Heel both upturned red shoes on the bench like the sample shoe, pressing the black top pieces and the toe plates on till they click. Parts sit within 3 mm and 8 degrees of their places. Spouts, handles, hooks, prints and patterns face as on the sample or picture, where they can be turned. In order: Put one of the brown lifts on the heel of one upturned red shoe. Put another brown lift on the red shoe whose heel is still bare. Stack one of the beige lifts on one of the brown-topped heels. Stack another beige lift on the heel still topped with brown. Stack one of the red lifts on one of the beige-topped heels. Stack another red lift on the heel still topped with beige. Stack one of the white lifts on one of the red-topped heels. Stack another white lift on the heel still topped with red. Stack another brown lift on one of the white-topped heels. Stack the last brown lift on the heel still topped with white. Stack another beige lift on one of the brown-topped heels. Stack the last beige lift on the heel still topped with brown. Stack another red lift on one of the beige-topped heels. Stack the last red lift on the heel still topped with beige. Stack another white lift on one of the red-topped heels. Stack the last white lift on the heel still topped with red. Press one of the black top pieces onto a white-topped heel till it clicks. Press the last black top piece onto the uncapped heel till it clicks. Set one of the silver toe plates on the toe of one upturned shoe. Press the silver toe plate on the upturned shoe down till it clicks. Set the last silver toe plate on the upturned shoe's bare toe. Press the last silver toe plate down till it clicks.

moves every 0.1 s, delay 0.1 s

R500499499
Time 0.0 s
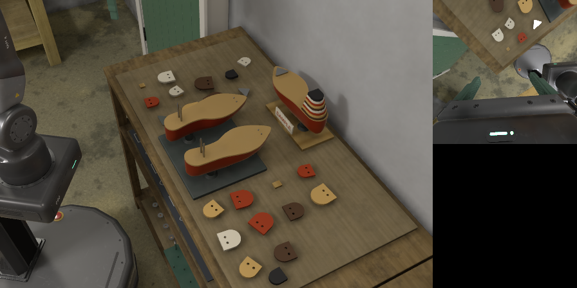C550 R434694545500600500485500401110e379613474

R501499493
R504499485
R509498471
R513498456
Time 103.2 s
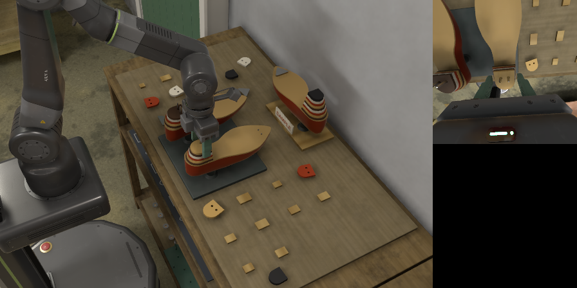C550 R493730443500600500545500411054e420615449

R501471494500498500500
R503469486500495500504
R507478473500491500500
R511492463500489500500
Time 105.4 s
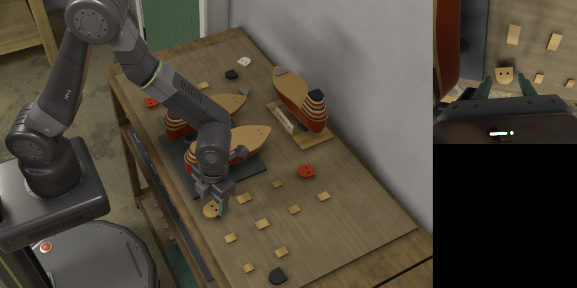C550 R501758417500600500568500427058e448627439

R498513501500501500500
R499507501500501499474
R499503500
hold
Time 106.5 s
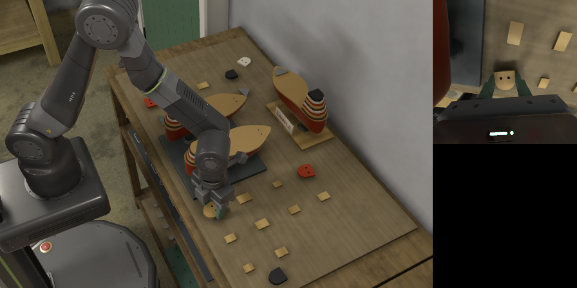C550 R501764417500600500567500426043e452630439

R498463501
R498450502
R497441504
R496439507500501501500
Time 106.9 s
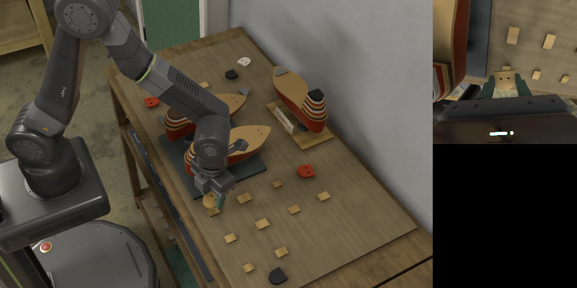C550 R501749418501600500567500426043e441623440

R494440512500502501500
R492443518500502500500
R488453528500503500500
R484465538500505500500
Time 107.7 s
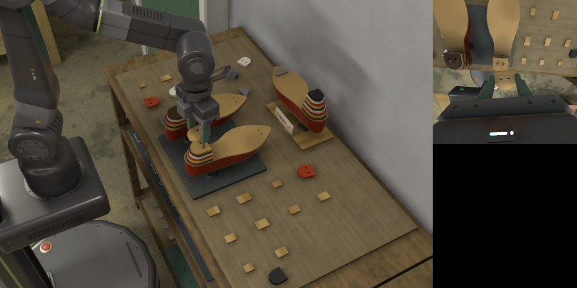C550 R491713442500600500559500419043e409612447

R476506556501508500500
R477508554501508500500
R481513545501506500500
R486517534501504500500
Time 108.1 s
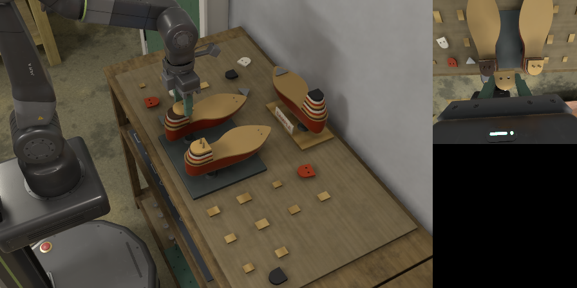C550 R481715466500600500549499413043e402612449

R493518519
R497516508500501501500
R499509501
hold
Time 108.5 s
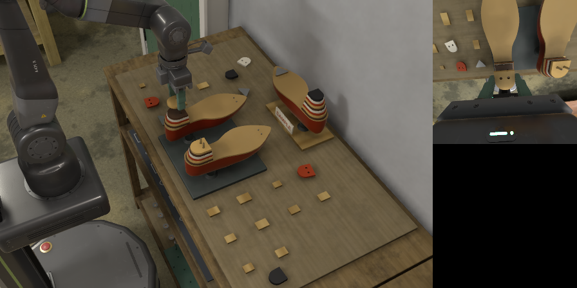C550 R477722475500600500546500411043e404612452

hold
hold
hold
R500501500
R500502500
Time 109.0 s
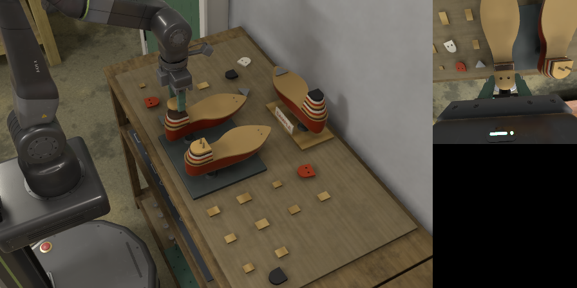C550 R477723475500600500546500411043e404612452

R500504500
R499505500
R499506500
R500505500
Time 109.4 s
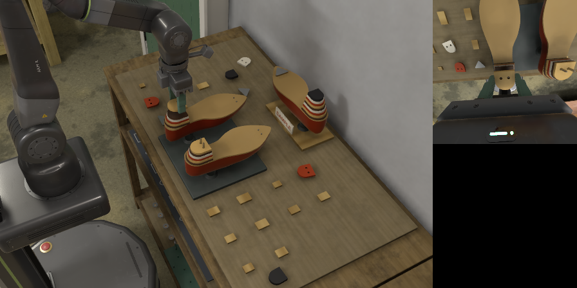C550 R477725475500600500546500411043e405612453

R500502500
hold
hold
hold
R499502500
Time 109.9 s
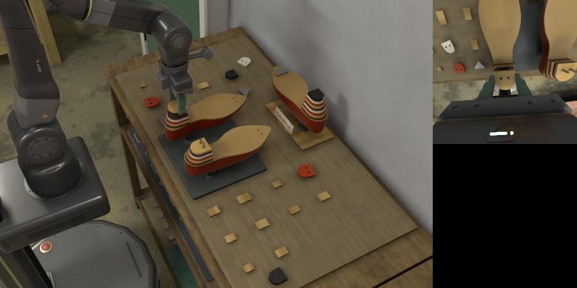C550 R477726475500600500546500411043e406612453

R499508500
R500512500
R500510500
R499505499500500499511
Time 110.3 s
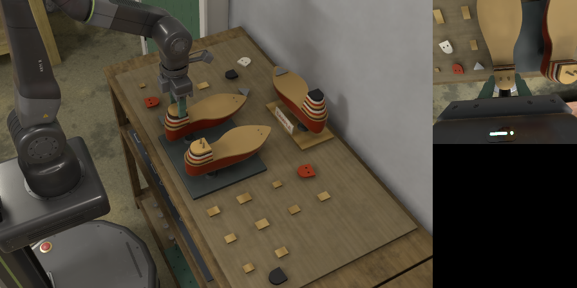C550 R477730475500600500546500411043e408613454

R499502499
hold
hold
hold
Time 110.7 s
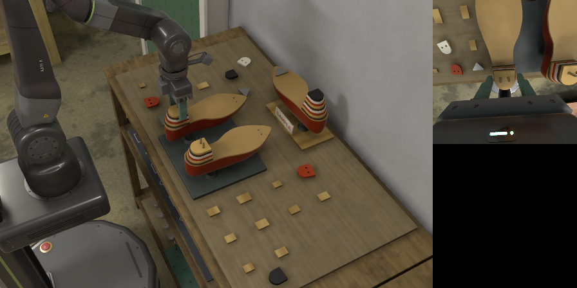C550 R477731475501600500546500411054e408613455

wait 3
R500496500
R500487500
R499478501500499500500
R497471504500496500500
R495472508500492500504
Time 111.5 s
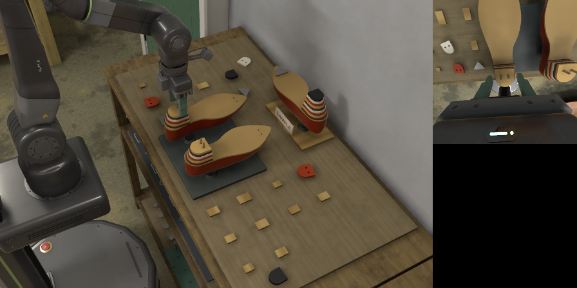C550 R477726475500600500546500411054e405612453

R492482512500487500500
R490492516500484501500
R489498518500483501500
R489501518500482500500
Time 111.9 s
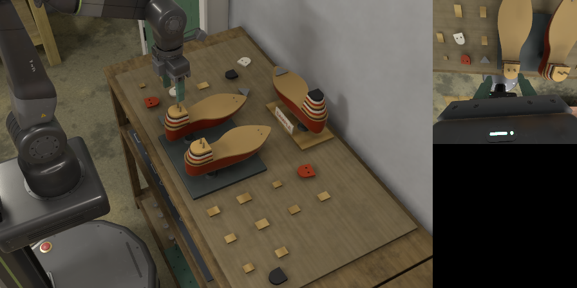C550 R474717480500600500561500421058e400612451

R489504518500481500500
R489505518500482500500
R489507518501482500500
R489508518501482500500
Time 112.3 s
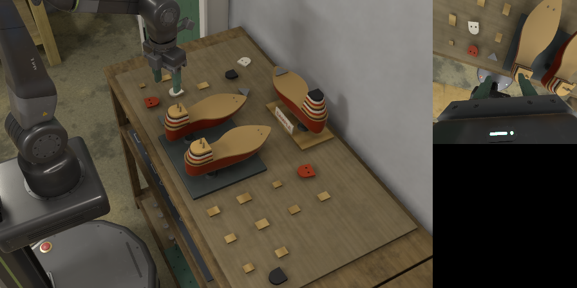C550 R469719488500600499580499440058e400612452

R489509518500482500500
R489511518500482500500
R490513518500482500500
R490513517500482500500
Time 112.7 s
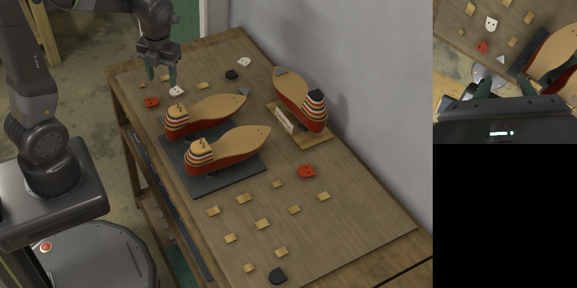C550 R465723496501600500593499464058e401612454

R489514518501482500500
R489515518501482501500
R489516517500482501500
R490518517500482500500
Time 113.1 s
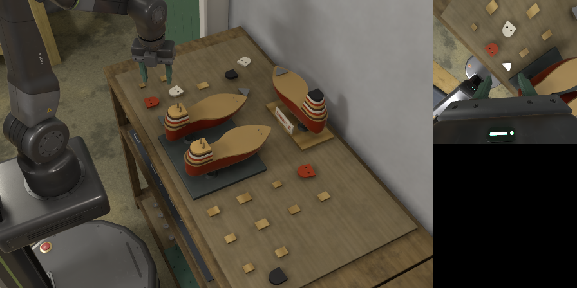C550 R460729504500600500600500490058e403613460

R489520518500482500500
R489522518501482500500
R490526518501482500500
R491531516500484500500
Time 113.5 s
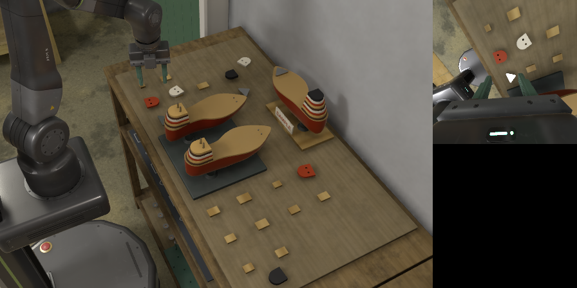C550 R455738512500600500598500518058e406615468

R492537512500487500500
R494537508501491500500
R497528503501496500500
R499517500500499500500
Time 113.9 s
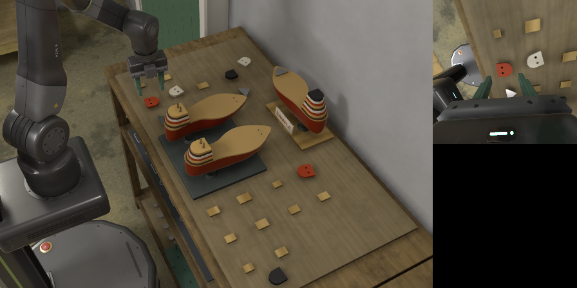C550 R452753518500600500593500537058e412619481

R500507499
hold
hold
hold
hold
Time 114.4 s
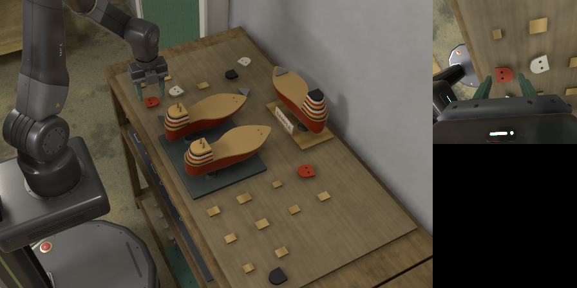C550 R452758518500600500593500538058e414621485

R500503499
R500511498
R500516498
R500513499
R499507499501500500474
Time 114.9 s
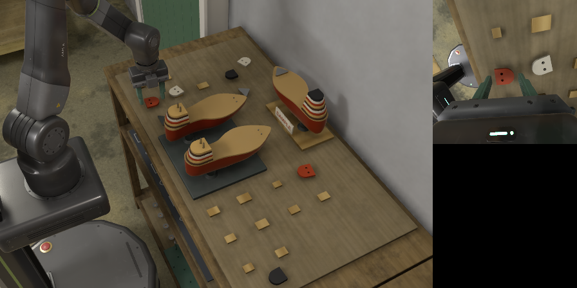C550 R452762518500600500593500538058e416623488

R499502499
hold
hold
hold
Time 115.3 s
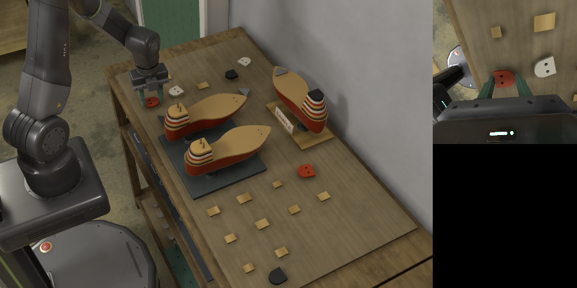C550 R452764518500600500593500538043e417624489

hold
hold
R500500499
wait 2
R500491499
R500480498500501500500
R502465495500508500500
